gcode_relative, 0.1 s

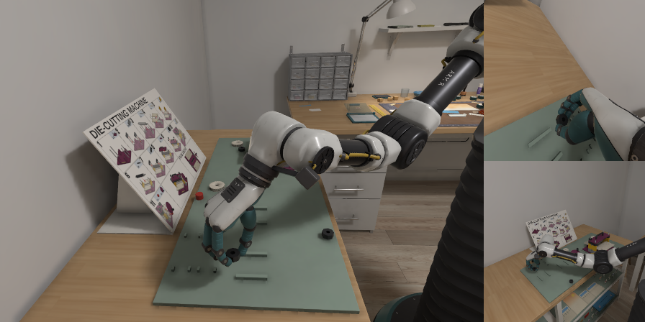R 647 -399 83, 0 0 -100, 95 -30 0, 17, tips 15 31 124, 24 63 125, 5 63 125, -10 43 56, -22 42 51. Base. Camera 906 -108 455, -64 -64 -44, -69 72 -4

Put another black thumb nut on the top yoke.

G91 G1 X1.1 Y0.1 Z-0.6 A0.0 B0.2 C0.0 S1.7
M100 (base) -8.7 0.0 -1.3
